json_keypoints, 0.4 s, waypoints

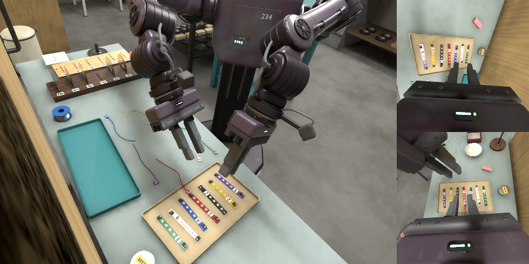R 700 -121 168, 40 53 -74, 80 -61 0, 20. L 732 -44 168, 39 -29 -87, 70 -53 49, 20. Camera 1066 -99 578, -72 -4 -69, -14 99 10
{"right": {"points": [651.9, -185.5, 257.3, 684.3, -109.2, 168.2, 716.4, -133.7, 168.1]}, "left": {"points": [685.3, -8.9, 273.1, 746.2, -54.3, 178.1, 718.3, -33.2, 158.6]}}

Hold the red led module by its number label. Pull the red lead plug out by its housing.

{"right": {"points": [652.6, -185.2, 157.8, 685.0, -109.0, 68.7, 717.1, -133.4, 68.6]}, "left": {"points": [685.0, -9.2, 173.6, 745.9, -54.7, 78.6, 717.9, -33.7, 59.0]}}
